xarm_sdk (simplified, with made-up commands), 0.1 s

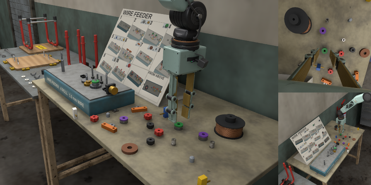R 943 -68 882, 0 0 -100, -100 5 0, 50. Base. Camera 309 -644 1308, 57 73 -38, 79 -61 1
arm.set_servo_cartesian([942.7, -67.7, 881.9, 179.9, 0.2, -93.0])
arm.set_gripper_position(241)
base.move(0.0, 0.0, 0.0)

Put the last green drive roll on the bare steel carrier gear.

arm.set_servo_cartesian([942.6, -67.6, 879.4, 180.1, 0.1, -92.9])
